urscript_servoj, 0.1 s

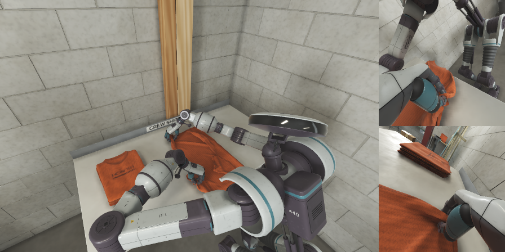R joints 92 11 -51 61 73 -72 -43, 887 84 18, 1 2 -100, 23 97 2, 4, tips 23 51 149, 29 74 152, 6 77 152. L joints 101 71 -84 134 -69 63 119, 420 169 72, -1 -4 -100, 41 91 -4, 0, tips 23 -52 151, 30 -71 154, 6 -67 152. Torso joints 387. Base. Camera -85 572 1004, 66 -44 -61, -54 -84 2
servoj([1.6027, 0.1874, -0.8919, 1.0626, 1.2810, -1.2491, -0.7433]) # right
rq_move(247) # right
set_thumb([0.023, 0.051, 0.149]) # right
set_index([0.029, 0.074, 0.152]) # right
set_middle([0.006, 0.077, 0.152]) # right
servoj([1.7697, 1.2367, -1.4586, 2.3419, -1.2123, 1.0952, 2.0844]) # left
rq_move(255) # left
set_thumb([0.023, -0.052, 0.151]) # left
set_index([0.030, -0.071, 0.154]) # left
set_middle([0.006, -0.067, 0.152]) # left
set_torso([0.387])
set_base([0.000, 0.000, 0.0000])

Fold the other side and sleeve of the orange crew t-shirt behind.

servoj([1.5993, 0.1917, -0.8910, 1.0657, 1.2814, -1.2498, -0.7459]) # right
rq_move(255) # right
set_thumb([0.023, 0.053, 0.148]) # right
set_index([0.029, 0.069, 0.152]) # right
set_middle([0.006, 0.074, 0.152]) # right
servoj([1.7697, 1.2360, -1.4586, 2.3407, -1.2120, 1.0957, 2.0840]) # left
set_thumb([0.024, -0.068, 0.144]) # left
set_index([0.029, -0.056, 0.148]) # left
set_middle([0.006, -0.063, 0.150]) # left
set_base([0.000, 0.000, -0.0002])
